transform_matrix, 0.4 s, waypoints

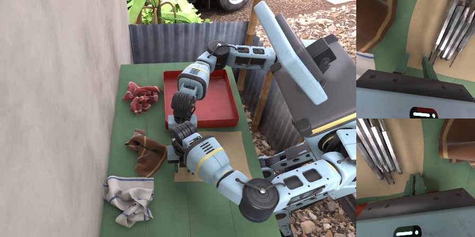R 580 -29 24, 1 1 -100, 100 0 1, 5. L 587 119 25, 0 -1 -100, -100 1 0, 36. Base. Camera 642 735 974, -4 -68 -73, -100 6 0
right matrix: 0.003 1.000 0.013 0.580 1.000 -0.003 0.009 -0.029 0.009 0.013 -1.000 0.024; gripper: 0.005
left matrix: -0.006 -1.000 0.000 0.587 -1.000 0.006 -0.008 0.119 0.008 0.000 -1.000 0.025; gripper: 0.036
base: 0.000 0.000 0.000

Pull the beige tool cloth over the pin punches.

right matrix: 0.003 1.000 0.012 0.579 1.000 -0.003 0.009 -0.029 0.009 0.012 -1.000 0.037; gripper: 0.001
left matrix: -0.006 -1.000 -0.002 0.586 -1.000 0.006 -0.008 0.119 0.008 0.002 -1.000 0.039; gripper: 0.045
